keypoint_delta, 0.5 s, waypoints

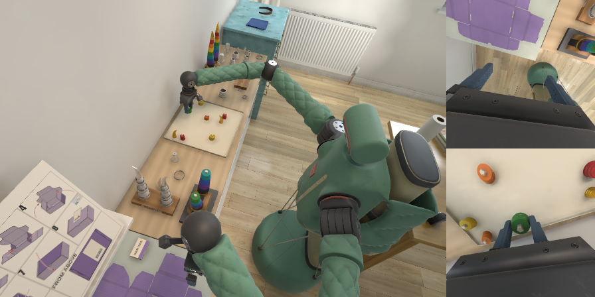R -101 1027 1128, 0 100 1, -44 0 -90, 36. L 7 752 213, 0 100 0, 23 0 97, 110. Base. Camera 1102, 8 77 63, 100 -10 0

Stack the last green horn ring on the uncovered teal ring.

R542433317486501466517500531 L500501500 B500500500
